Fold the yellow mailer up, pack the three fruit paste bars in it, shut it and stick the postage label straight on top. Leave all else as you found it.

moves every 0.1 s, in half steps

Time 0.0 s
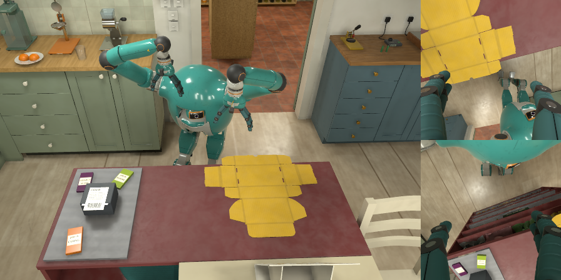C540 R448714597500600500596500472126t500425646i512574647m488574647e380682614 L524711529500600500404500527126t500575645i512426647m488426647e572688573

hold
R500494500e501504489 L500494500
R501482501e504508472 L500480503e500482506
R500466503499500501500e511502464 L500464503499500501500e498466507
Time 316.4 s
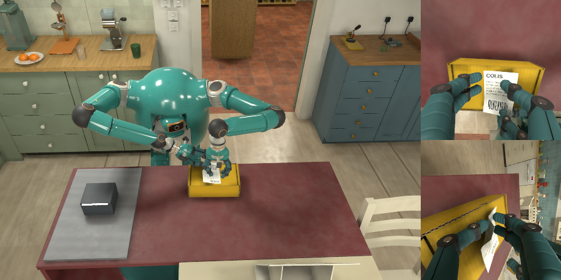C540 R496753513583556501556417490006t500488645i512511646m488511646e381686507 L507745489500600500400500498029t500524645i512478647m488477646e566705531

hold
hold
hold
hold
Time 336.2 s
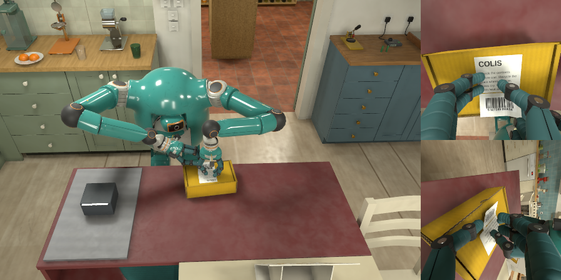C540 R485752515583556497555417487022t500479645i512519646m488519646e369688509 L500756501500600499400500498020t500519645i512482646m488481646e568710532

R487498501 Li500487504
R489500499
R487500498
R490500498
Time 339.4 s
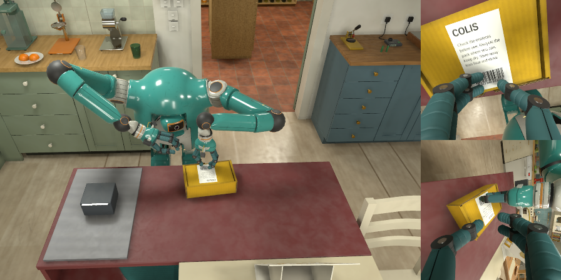C540 R462732512583556497555417487022t500479645i512519646m488519646e357656534 L495756514500600499402500521021t500519645i512480647m488482646e567709531

L483506499
L482506489501496501500i500502500
L493506477501480501500
L502504469501470501500i500502501
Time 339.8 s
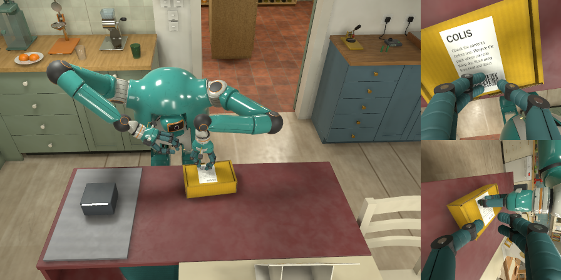C540 R462732512583556497555417487022t500479645i512519646m488519646e357656534 L492756512500600500401500515019t500519645i512484646m488482646e564710529

L506504465500466500500
L505504463500464500500t500501500i500498501
L505504463501464499500
L506504465501466499500i500495502
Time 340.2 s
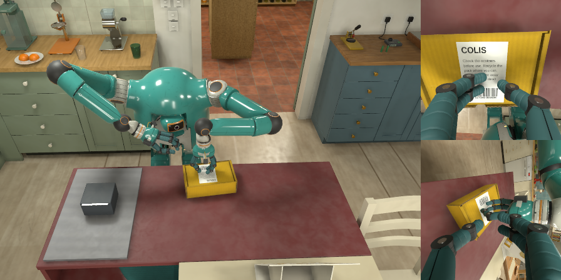C540 R462732512583556497555417487022t500479645i512519646m488519646e357656534 L493756505500600500400500492018t500519645i512485646m488482646e564710528

L506504465500466500500t500501501i500495502
L508504464499464499500i500495502
L508506464499464499500i500494502
L506506465500464500500
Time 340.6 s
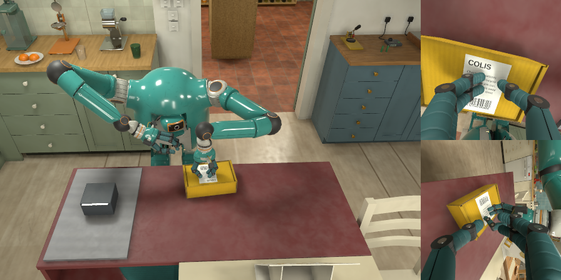C540 R462732512583556497555417487022t500479645i512519646m488519646e357656534 L494755497500600499407499465020t500519645i512483646m488482646e562710527

L506506465501464499500e493496493
Re493508498 L516508473501472499500i500495501
L531508486
L533508498500504500500
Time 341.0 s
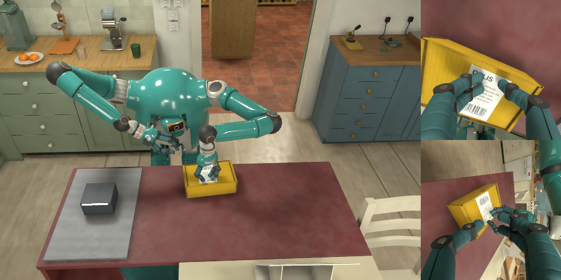C540 R462732512583556497555417487022t500479645i512519646m488519646e356657534 L498755493499600500413499451022t500520646i512481647m488482646e563709527

L521508505500520500500
L511508506501530499500
L504508504503534497500i500498501
L504508504501536499500t500499500
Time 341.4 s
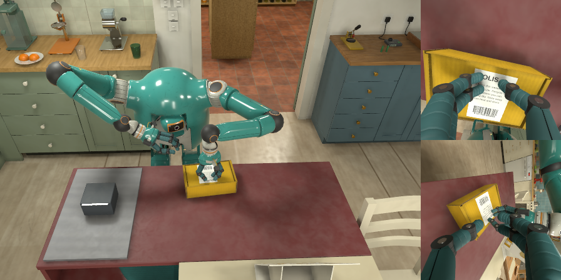C540 R462732512583556497555417487022t500479645i512519646m488519646e356657534 L499755494499600500404499471022t500520646i512480647m488482646e565709529

L502508506501536499500t500499500
L501508516501526499500
L495508537501514499500
L494510556i500500501
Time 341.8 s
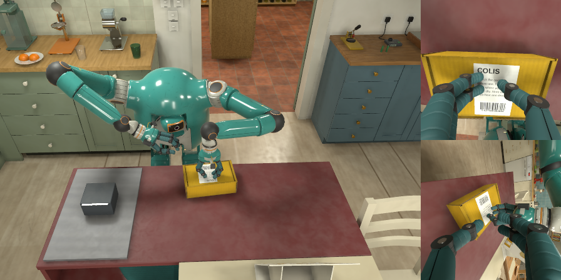C540 R462733512583556497555417487022t500479645i512519646m488519646e356657534 L499755499500600499401500487021t500519646i512480647m488482646e566709530

L492510563
L492508563i500499502
L492508560
L494508551503506500500t500501500
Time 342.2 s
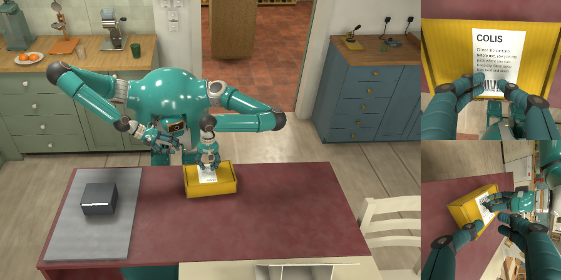C540 R462732512583556497555417487022t500479645i512519646m488519646e356657534 L497756512500600499401500487020t500519646i512483647m488482646e568709532

L496506528503520500500
L498506513503532500500
L498506507503536500500i500497501
L497508505503536500500e500500500
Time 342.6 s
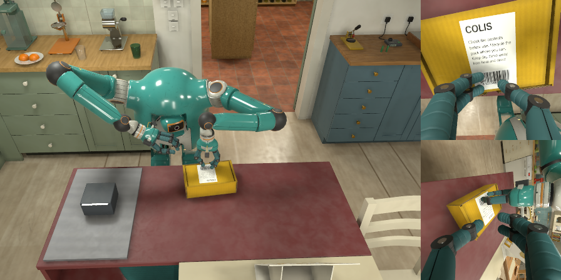C540 R462732512583556497555417487022t500479645i512519646m488519646e356657534 L497756514500600499400501509022t500520646i512480647m488482646e569709532

L497508505503534500500
L497508503501526501500
L497508500503514503500i500502500
Li500503500
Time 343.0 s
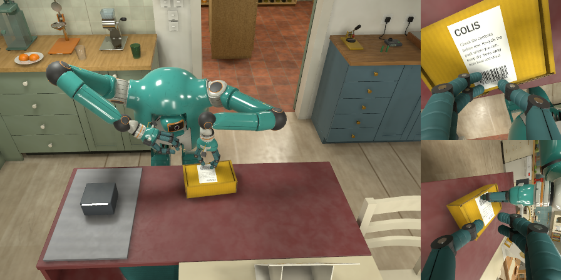C540 R462732512583556497555417487022t500479645i512519646m488519646e356657534 L497756515500600499403501524023t500520646i512477647m488482646e569709533

Li500504500
Li500505500
Rt500491500i500509500m500509500 L497500500t500509500i500495500m500491500
Rt500483500i500518500m500518500 L497486500t500517500i500485499m500482500
Rt500478500i500523500m500522500 L503464497501494501500t500523500i500474499m500477500
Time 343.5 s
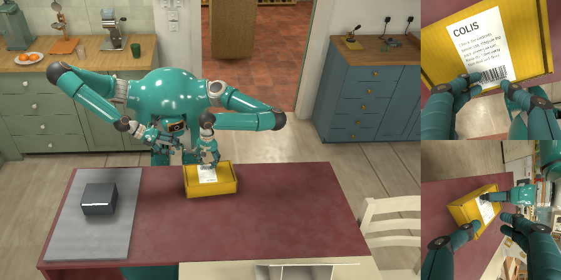C540 R462733512583556497555417487037t500472646i512526647m488526646e356657534 L496755515500600500403500524036t500527646i512474647m488475647e568708532

Ri500517500m500517500 L510438496500480500500i500482499
L529432496499472501500i500491500
L555440496497474505500
L577452496495478510500t500501500
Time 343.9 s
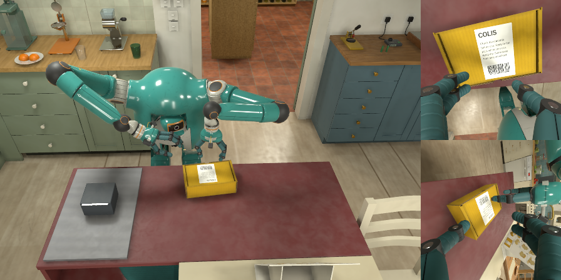C540 R462732512583556497555417487069t500456645i512542647m488542646e356656534 L503742514498600498400498508069t500544646i512457647m488458647e573701539

L588460497495482512500
L591462497495482512500
L591462497494482511500
L588464497494482511500
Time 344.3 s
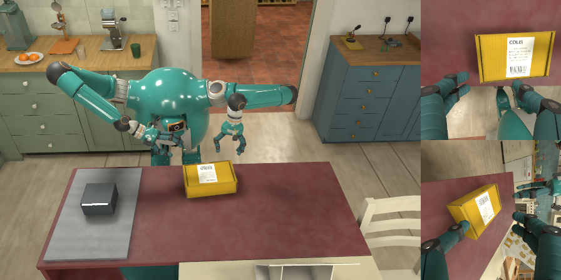C540 R462732512583556497555417487069t500456645i512543647m488543646e356657534 L521733513489599493401489494070t500544646i512457647m488458647e584694563

L590464495494482511500
L571470498495486507500
L534486499497494503500
hold
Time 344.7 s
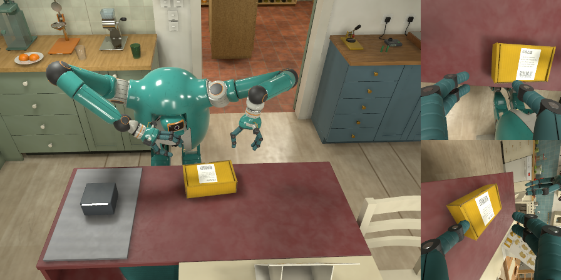C540 R462732512583556497555417487069t500456645i512543647m488543646e356657534 L535727513484598488403482486070t500544646i512457647m488458647e586687579

hold
hold
hold
hold
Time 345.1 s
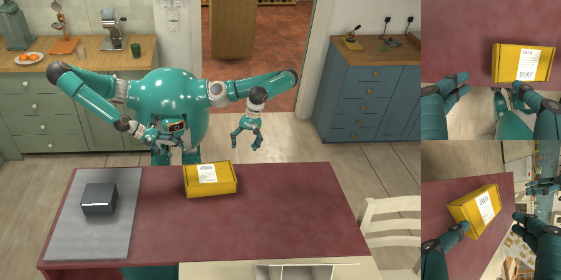C540 R462732512583556497555417487069t500456645i512543647m488543646e356657534 L535727512484598488403483486070t500544646i512457647m488458647e586687579

L500500500
hold
hold
hold
